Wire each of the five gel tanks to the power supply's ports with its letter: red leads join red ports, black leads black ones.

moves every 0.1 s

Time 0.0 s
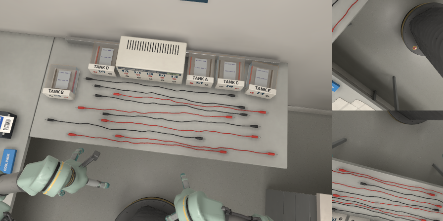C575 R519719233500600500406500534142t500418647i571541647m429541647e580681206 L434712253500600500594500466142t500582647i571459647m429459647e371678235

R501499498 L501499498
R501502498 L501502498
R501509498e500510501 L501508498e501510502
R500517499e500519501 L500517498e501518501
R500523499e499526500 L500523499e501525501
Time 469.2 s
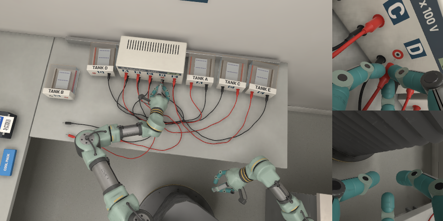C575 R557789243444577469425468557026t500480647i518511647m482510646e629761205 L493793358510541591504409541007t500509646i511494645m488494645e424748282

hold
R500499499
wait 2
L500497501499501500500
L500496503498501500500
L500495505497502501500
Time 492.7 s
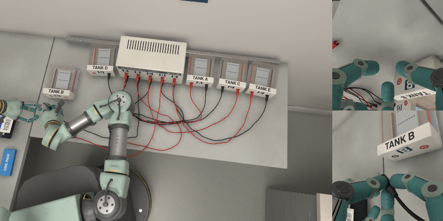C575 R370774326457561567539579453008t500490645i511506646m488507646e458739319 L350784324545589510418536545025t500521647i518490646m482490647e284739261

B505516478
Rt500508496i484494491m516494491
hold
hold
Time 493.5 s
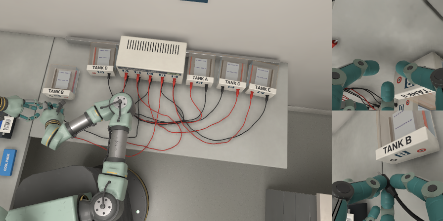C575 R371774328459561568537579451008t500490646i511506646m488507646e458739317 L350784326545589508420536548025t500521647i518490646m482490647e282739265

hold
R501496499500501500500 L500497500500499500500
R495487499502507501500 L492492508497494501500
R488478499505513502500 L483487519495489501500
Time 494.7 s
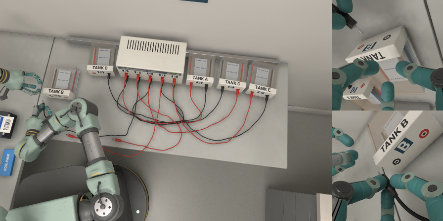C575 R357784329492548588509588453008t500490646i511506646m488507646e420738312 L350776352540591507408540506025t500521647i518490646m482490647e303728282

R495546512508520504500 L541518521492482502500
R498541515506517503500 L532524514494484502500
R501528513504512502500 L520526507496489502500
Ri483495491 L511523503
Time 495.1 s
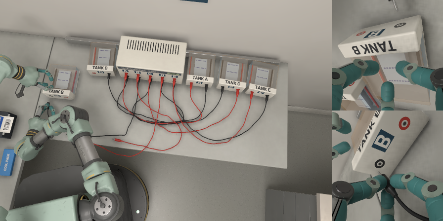C575 R356797333508541591497591459008t500490646i511506646m488507646e409744306 L361783358537593506408538488025t500521647i518490646m482490647e316730288

L505519500
L502514499500499500500
L501509498
hold
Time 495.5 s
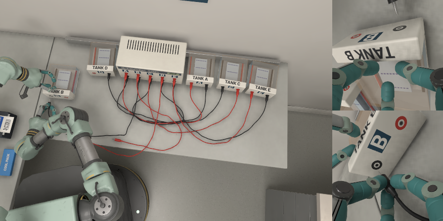C575 R356799334510540591496591460008t500490646i511506646m488507646e409745305 L362788359537593506408537485025t500520646i518490646m482490647e317733288

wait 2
Lt500502501
Li500501501
Lt500503501
hold
Lt500503501
Lt500503501
hold
Rt500507497i484494491m517495491 Lt500503501
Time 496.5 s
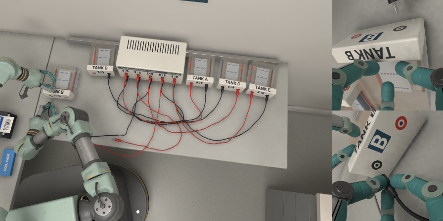C575 R356799334510541591496591460008t500490646i511506646m488507646e409746305 L362788359537593506409538485024t500520646i518490646m482490647e317733288

hold
Lt500504501
R501498501499501501500 L501504498
R500498505498504501500 L502506497
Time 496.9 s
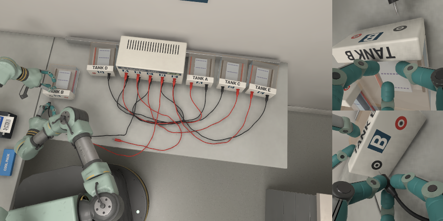C575 R356799334510541591496591460008t500490646i511506646m488507646e409746305 L362788359537593506409538485025t500520646i518490646m482490647e317733288

R500498508496507501500 L502508497t500504502
R500498510495509500500
R500498509495509500500
R501498508
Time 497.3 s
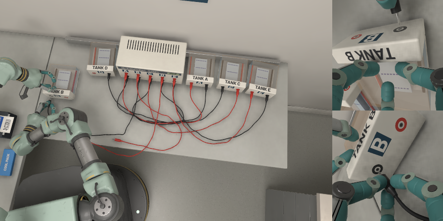C575 R356799337518545588492589456008t500490646i511506646m488507646e408745305 L362788358537593506409538485024t500519646i517489646m482490647e317733288

R501498507 Li502501502
R502499507 Lt500505502
R502499508
R503499508
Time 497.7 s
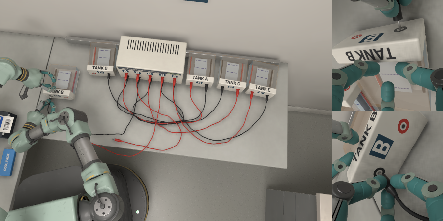C575 R356799339519546587491589455008t500490646i511506646m488507646e408745305 L362788358537593506409538485024t500520646i517490646m482490647e317733288

R502499507 Lt500506503
R503498508 Li503501502
R503498508
Lt500506502
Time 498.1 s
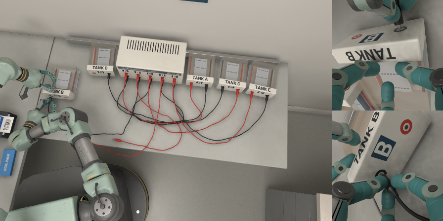C575 R357799341519546587491589455008t500491646i511507646m489508646e408745305 L362788358537593506409538485024t500520647i516490647m482490647e317733288

R502499505 Li504501502
Lt500507502
hold
Li505500502
hold
Rt500503498i490497495m510496495
R502499502t500501500i499500500m501500500 L502508497i506500502
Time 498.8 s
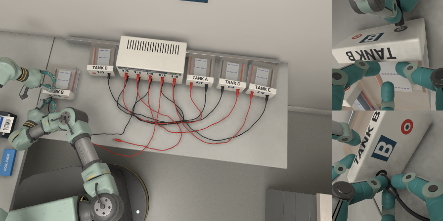C575 R356799341519546587491589455008t500491646i511507646m489508646e409746305 L362788358537593506409538485024t500520646i516490646m482490647e318733288

Rt500498500i501500500m499501500
R502499500t500497500i502501500m498501500 Li506499502
R502499497501499500500t500496500i502501499m497501499
R501498491502496500500t500497500 Li507499502
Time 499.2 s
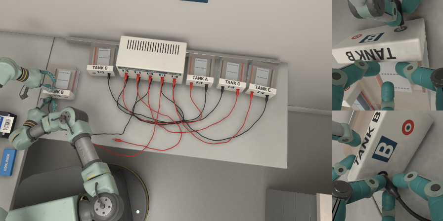C575 R357799341519546587491589455014t500488645i514508646m486509646e409746305 L362788358537593506409538485024t500520646i517490646m482490647e317733288

R500497487504493500500t500501500i497497499m503497499 Lt500507503
R500497485505491499500t500510495i486491493m514491493 Lt500508503
R501498487505491499500t500500501i500500501m499500501
R501499491t500501500i497499499m502499499
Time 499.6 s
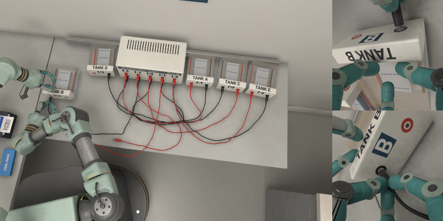C575 R356798338513543589494590458004t500492644i509504644m490505644e410745306 L362788358537593506408537485024t500520646i517490646m482490647e317733288

Rt500501500i496499498m503499499 Li507500503
R501499498t500504498i494497497m506497497
R501499501t500504498i494497497m506497497
R502498503t500504499i493497497m506497497 Lt500508503
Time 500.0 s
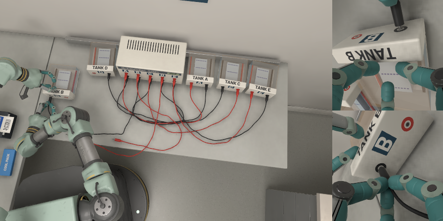C575 R356798337510541591497591460003t500493644i509504644m490505644e410746306 L362788358537593506408537485024t500520646i517490646m482490647e317733288

R503498505t500504498i492497496m507496496 L502508497
R504498508t500505498i491496495m508496496 Lt500509503
R505498510t500505497i490495494m510495495 L502509496
R505498512t500505497i489494494 Li508499503
